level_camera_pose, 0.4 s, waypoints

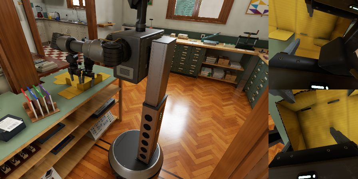R -404 654 1143, -11 96 -26, -87 4 50, 110. L -478 597 1083, 1 100 -1, 87 -1 -50, 88. Base. Camera 1479, 3 52 85, 100 -5 0
R399663536489596474413504550110 L380649521501600499587499450088 B500500500

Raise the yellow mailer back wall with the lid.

R398668536490596474414505550110 L376643523497600501587503450088
